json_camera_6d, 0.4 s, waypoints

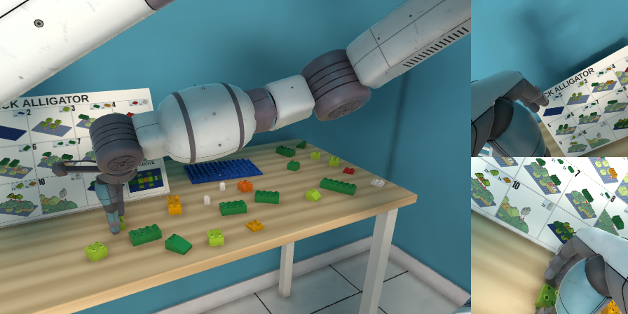R -277 137 816, -3 92 40, -34 -39 86, 48, tips 22 24 153, 30 92 155, 6 92 154. L -413 -190 647, -1 93 37, 53 32 -78, 119, tips 21 14 152, 30 -130 154, 6 -130 154. Base. Camera 1199, 1 -93 -37
{"right": {"position": [-0.277, 0.137, 0.816], "rotation": [-0.940, 0.110, -0.324, -0.341, -0.386, 0.857], "gripper": 0.048, "thumb": [0.022, 0.024, 0.153], "index": [0.030, 0.092, 0.155], "middle": [0.006, 0.092, 0.154]}, "left": {"position": [-0.413, -0.190, 0.647], "rotation": [0.845, -0.187, 0.501, 0.534, 0.318, -0.783], "gripper": 0.119, "thumb": [0.021, 0.014, 0.152], "index": [0.030, -0.130, 0.154], "middle": [0.006, -0.130, 0.154]}, "base": [0.000, 0.000, 0.000]}

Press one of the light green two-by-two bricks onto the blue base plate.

{"right": {"position": [-0.277, 0.137, 0.816], "rotation": [-0.940, 0.114, -0.323, -0.341, -0.381, 0.859], "gripper": 0.036, "thumb": [0.022, 0.031, 0.153], "index": [0.030, 0.086, 0.155], "middle": [0.006, 0.085, 0.154]}, "left": {"position": [-0.413, -0.190, 0.647], "rotation": [0.845, -0.191, 0.499, 0.534, 0.317, -0.784], "gripper": 0.119, "thumb": [0.021, 0.014, 0.152], "index": [0.030, -0.130, 0.154], "middle": [0.006, -0.130, 0.154]}, "base": [0.000, 0.000, 0.000]}
